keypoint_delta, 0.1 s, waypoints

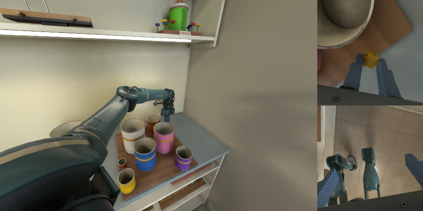R 374 208 23, 0 100 0, 76 0 -66, 110. L 59 440 610, 0 100 0, 48 0 88, 24. Base. Head 41 27. Camera 510, 0 45 89, 100 0 0

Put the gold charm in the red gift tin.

R500500500 L501430499497500496501500504 B500500500 E497501
